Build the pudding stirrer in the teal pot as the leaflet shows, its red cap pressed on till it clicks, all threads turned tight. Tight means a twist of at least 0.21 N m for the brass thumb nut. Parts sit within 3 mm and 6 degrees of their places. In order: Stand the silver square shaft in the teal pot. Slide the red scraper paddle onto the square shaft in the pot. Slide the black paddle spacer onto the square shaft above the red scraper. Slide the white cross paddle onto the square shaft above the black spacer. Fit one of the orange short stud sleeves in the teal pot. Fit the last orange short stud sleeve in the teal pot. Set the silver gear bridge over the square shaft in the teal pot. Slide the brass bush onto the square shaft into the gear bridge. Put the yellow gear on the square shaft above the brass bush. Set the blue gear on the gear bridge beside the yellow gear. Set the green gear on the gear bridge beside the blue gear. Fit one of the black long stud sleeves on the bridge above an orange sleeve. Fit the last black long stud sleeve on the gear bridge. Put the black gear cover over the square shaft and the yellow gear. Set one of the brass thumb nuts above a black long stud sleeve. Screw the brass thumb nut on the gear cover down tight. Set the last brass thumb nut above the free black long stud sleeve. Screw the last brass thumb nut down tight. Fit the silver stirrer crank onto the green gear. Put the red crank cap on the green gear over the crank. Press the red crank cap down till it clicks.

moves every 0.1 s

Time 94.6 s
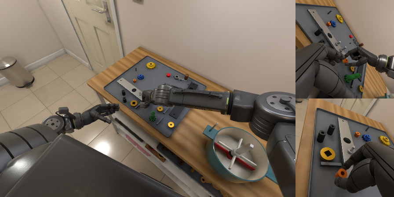C554 R498632336479598493468500595005t513526604i513551606m506537556r492533551l482533546e577566282 L467614312599503488490464407081t513510603i518411604m503410605r489410602l476412586e418607220

R506439503500509501500m500500497r500500498l500500498
R508435504500512500500
R508434505500515500500
R509437505500518500500m500501499r500501498l500501499e502463500
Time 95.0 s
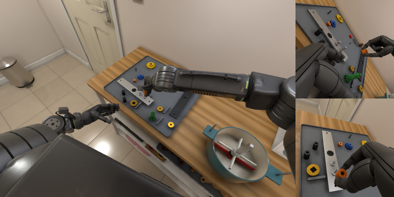C554 R500610338478597496483500599005t513526604i513551605m506537554r492533549l482533544e580554283 L467614312599503488490464407081t513510603i518411604m503410605r489410602l476412586e418607220

R510450506500520500500
R510466506500522500500
R510482506500522500500
R510492505500522500500
